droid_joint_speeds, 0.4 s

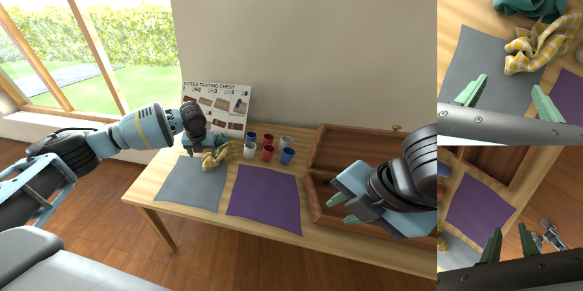R joints 116 52 -76 134 87 -99 -54, 405 -202 222, 24 -1 -97, -69 -71 -16, 30. L joints 103 36 -78 91 68 -87 -114, 598 196 120, 25 1 -97, 22 -98 4, 80. Torso joints 420. Base. Head 14 40. Camera 189 21 537, 74 19 -64, 25 -97 0

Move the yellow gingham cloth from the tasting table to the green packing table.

[0.00, 0.00, 0.00, 0.00, 0.00, 0.00, 0.00, 0.73, -0.01, -0.06, -0.07, -0.12, -0.01, 0.09, -0.58, 0.27, 0.000, 0.000, 0.000, 0.000, 0.00, 0.00]
